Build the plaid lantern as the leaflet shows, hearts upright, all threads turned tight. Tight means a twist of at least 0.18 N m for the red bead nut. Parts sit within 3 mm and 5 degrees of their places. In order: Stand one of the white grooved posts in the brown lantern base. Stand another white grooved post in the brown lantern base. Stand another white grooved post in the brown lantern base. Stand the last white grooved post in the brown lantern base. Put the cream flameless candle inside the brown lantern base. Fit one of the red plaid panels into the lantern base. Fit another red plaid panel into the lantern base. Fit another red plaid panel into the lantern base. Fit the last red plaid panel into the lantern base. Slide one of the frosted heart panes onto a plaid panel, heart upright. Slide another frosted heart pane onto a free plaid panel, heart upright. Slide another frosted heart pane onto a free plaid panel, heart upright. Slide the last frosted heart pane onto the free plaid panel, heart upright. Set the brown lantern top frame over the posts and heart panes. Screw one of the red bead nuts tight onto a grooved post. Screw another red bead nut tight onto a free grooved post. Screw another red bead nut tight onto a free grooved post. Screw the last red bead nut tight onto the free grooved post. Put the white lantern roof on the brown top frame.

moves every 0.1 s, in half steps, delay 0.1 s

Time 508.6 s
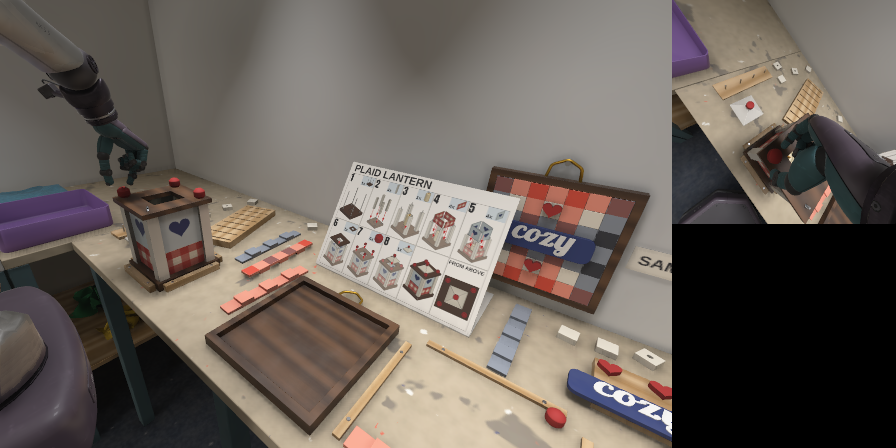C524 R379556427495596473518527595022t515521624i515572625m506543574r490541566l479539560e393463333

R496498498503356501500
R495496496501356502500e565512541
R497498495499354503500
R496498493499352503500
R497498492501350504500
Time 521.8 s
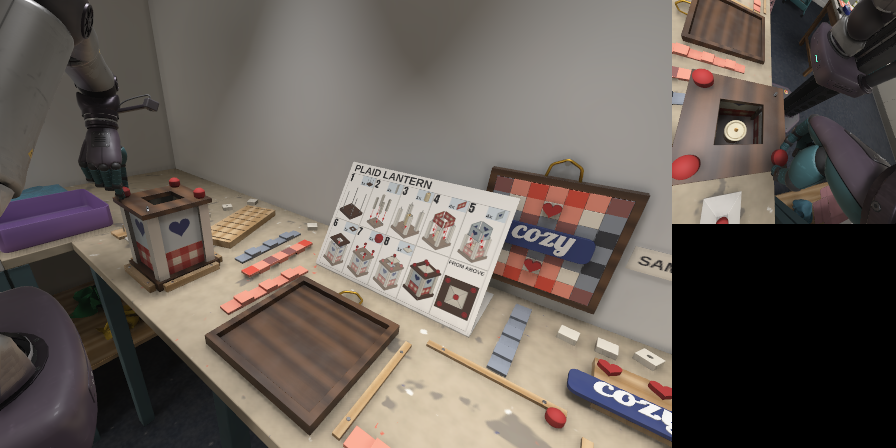C524 R379562426492597524531526408013t515527625i515567625m506543574r490540566l478539560e410481363

R498500497500550500500t503528490i505475490m500500497r500500497l501500497
R496500498502588499500t505541481i507463481
R495498496502618499500t506541479i506462480m500500497r500500497l501501497
R494498499501640502500t508541478i504462479m500500497r500500497l501500497
R493498500501648502500t509540480i506464481m500500497l500500498e510476475
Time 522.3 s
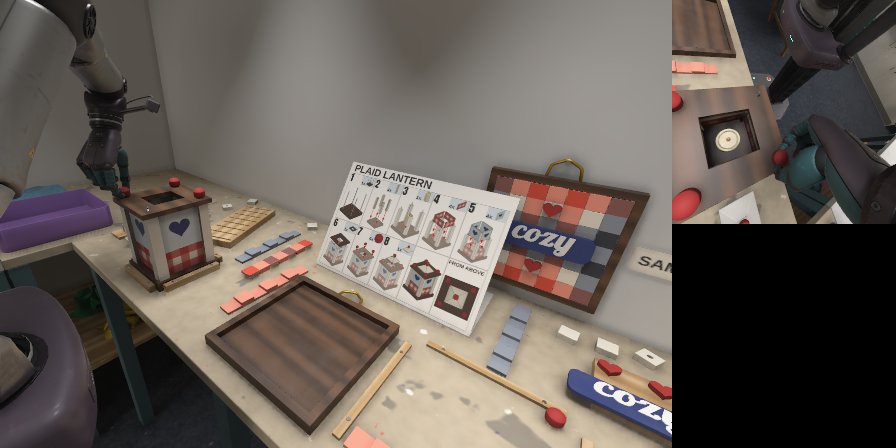C524 R379562426503597526493526404009t512530624i517563624m506543571r490540563l479539557e411481364

R493498500501652502500t509537483i506467484m500500497r500500497l500500498
R494498502501652502500t508533486i504470487m500500497l500500498
R495498503501652502500t507528489i504476491m500500497r500501497l500501498
R498498504501652502500t505523491i503481493m500500497l500501498
R499498503500652500500t504520494i501484495r500501498
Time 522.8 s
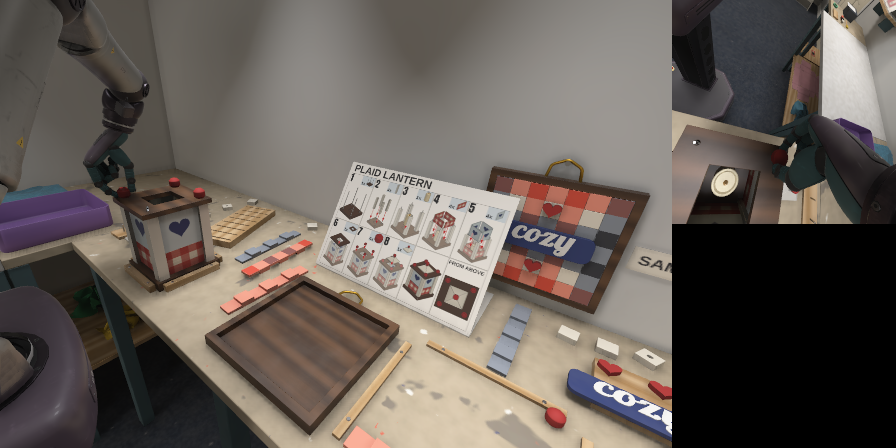C524 R378562427523597511413526458009t515529624i517564625m507544566r490540559l479540553e413475357

R499498503502654499500t503517495i501486496m500501498r500501498l500501499
R502498503502652499500l500501499e455460434
R504498502502652499500m500501499r500501499
R504498502503650501500t504520494i503484495r499502499
R506498501503648501500t504523492i503481493
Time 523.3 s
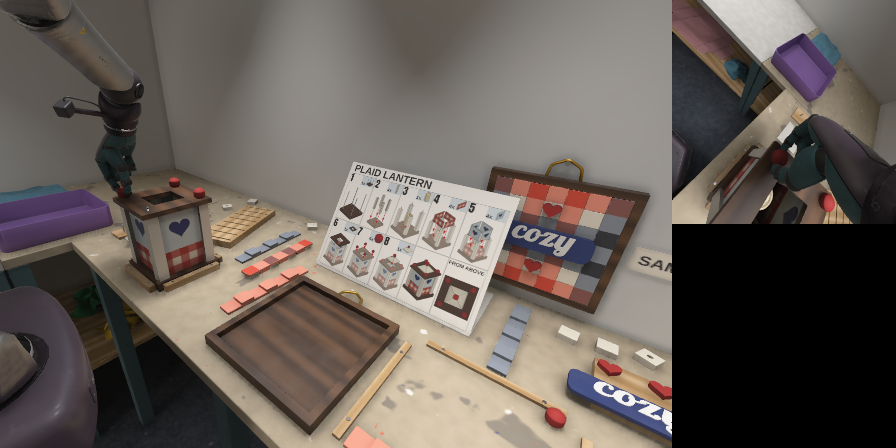C524 R379562427520596482428527564011t515529624i515564625m507545563r490542556l478542551e405465342

R506498498502646499500t504524492i503480493
R506498498502644499500t504526491i504478492e408500462
R505498497501646497500
R505498497501648497500
R504498495501650497500
